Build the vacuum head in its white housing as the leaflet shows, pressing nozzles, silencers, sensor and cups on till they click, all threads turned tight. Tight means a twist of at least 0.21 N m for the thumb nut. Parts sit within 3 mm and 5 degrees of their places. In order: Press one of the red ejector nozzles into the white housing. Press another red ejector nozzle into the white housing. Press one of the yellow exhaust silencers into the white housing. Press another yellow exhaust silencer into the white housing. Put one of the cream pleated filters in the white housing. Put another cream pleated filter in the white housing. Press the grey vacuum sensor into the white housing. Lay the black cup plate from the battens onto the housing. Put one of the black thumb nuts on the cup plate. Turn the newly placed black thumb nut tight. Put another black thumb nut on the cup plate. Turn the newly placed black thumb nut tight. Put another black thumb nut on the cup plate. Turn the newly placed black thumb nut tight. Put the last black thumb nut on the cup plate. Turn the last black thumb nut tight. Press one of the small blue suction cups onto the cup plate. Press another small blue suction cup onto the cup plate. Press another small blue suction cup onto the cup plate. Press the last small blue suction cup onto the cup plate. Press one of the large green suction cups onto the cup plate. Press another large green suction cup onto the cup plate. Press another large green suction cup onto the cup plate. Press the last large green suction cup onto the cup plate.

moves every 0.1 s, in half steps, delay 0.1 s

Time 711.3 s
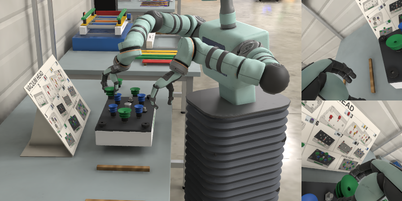C521 R461639630500600500427500568033t512514605i520560606m505560605e500583685 L509632580500600500585500553043t513489604i520433605m505433605e592601555

R504504505
R502512507
R501522506
R501530506
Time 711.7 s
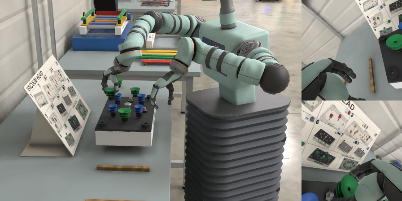C521 R461641630500600500427500568033t512514605i520560606m505560605e500585685 L509632580500600500585500553043t513489604i520433605m505433605e592601555

R501526506
R502516504
R502510504
R502508504
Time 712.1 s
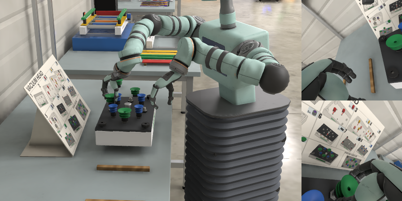C521 R461647630500600501427500568033t512514605i520560606m505560605e499588685 L509632580500600500585500553043t513489604i520433605m505433605e592601555

R502508504
R502508504
R502504504
hold
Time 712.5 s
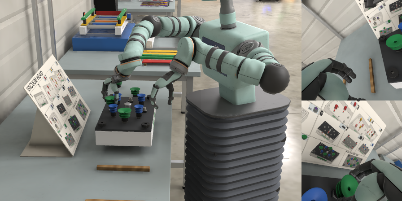C521 R461650630500600501427500568033t512514605i520560606m505560605e499589685 L509632580500600500585500553043t513489604i520433605m505433605e592601555

hold
Rt501506499i499497499m500497499
Rt502514497i499493498m500493498
Rt502523495i498489498m500489497
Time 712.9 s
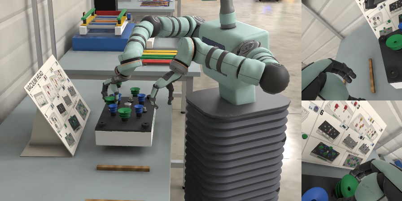C521 R461650630500600501427500568034t513514605i520561606m505561605e499589685 L509632580500600500585500553043t513489604i520433605m505433605e592601555

Rt503529491i498485496m500486495
R502498504
R502502504
R502506504t502528492
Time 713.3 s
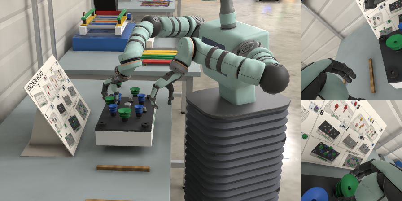C521 R461650630500600500427500568032t513516604i521561605m506561605e498589685 L509632580500600500585500553043t513489604i520433605m505433605e592601555

R502510504
R502514504
R502518504t503531490i497484496m499484495
R502520504t503535488i497482495m499483494
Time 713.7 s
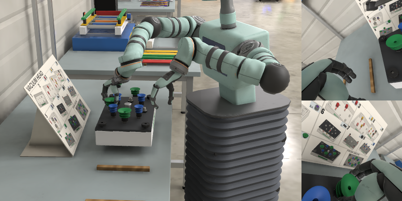C521 R461651630500600500427499568032t513515604i521560605m506561605e498590684 L509632580500600500585500553043t513489604i520433605m505433605e592601555

Rt504537485i497481494m499481492
R502518504m499481493
hold
Rt504537486
hold
R502512504
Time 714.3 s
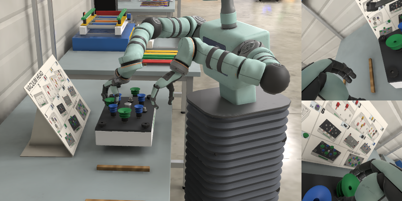C521 R461652630499600500427499568031t513516604i520560605m504560605e498591684 L509632580500600500585500553043t513489604i520433605m505433605e592601555

R502506504
R501498506
R502492507
R504490505
hold
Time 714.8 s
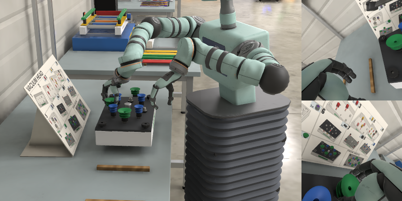C521 R460651630500600501427499568032t513515604i520560605m504560605e498590684 L509633580500600500585500553043t513489604i520433605m505433605e592601555

hold
Rt502520495i499490498m501490497
Rt499500500i500499500m500499500
Rt500499500i500501500m500501500
